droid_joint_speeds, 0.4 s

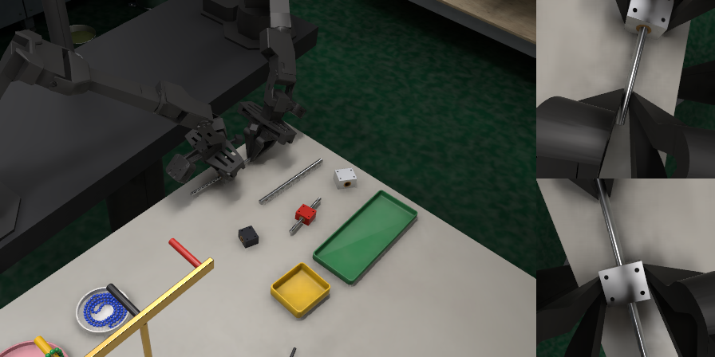R joints 55 37 85 10 44 147, 352 -19 13, 6 28 -96, 99 -15 2, 33. L joints 46 33 93 27 43 110, 365 64 16, -5 -38 -92, -99 14 0, 7. Camera 976 -759 989, -40 58 -71, 79 61 6

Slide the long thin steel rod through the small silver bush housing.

[0.00, 0.00, 0.00, 0.00, 0.00, 0.00, 0.65, 0.00, 0.00, 0.00, 0.00, 0.01, 0.01, 0.54]
